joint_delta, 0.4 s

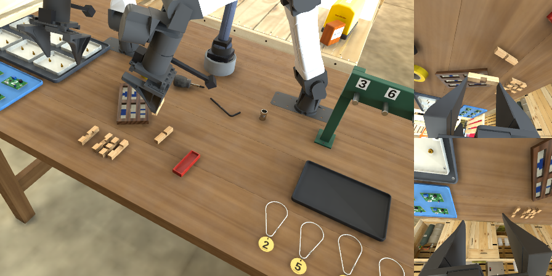R joints 1 -13 117 51 89 -13, 336 -301 119, 42 3 -91, -24 97 -7, 75. L joints 51 26 84 51 81 -26, 322 -38 71, 8 -35 -93, 98 19 1, 59. Camera 865 284 593, -66 -23 -71, -40 91 9

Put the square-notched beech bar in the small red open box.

L373493515563434245496
